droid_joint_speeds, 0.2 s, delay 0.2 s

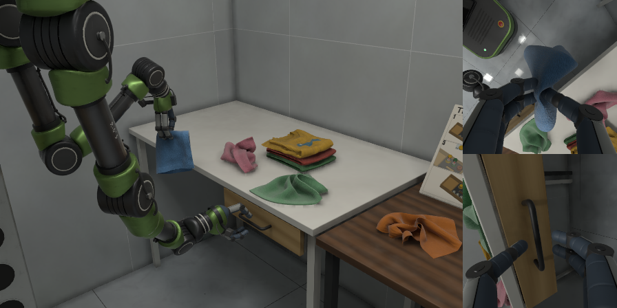R joints -35 10 37 -138 -67 -29, 583 -47 714, 90 -5 -44, -44 5 -90, 34, tips 0 -26 145, 12 25 146, -12 25 146. L joints -5 3 126 -24 -95 -146, 492 224 963, 4 -4 -100, 80 60 0, 2, tips 0 10 142, 12 -10 144, -12 -9 144. Torso joints 630. Base. Camera -183 -1054 1479, 54 75 -38, 80 -60 -5

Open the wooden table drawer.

[0.10, 0.06, -0.01, -0.01, 0.24, -0.01, 0.81, 0.000, 0.000, 0.000, 0.000, -0.007, 0.001, 0.000, 0.000, 0.000, 0.00, 0.00, 0.00, 0.00, 0.00, 0.00, 1.00, 0.000, 0.000, 0.000, 0.000, 0.000, 0.000, 0.000, 0.000, 0.000, 0.000, 0.000, 0.000, 0.00]
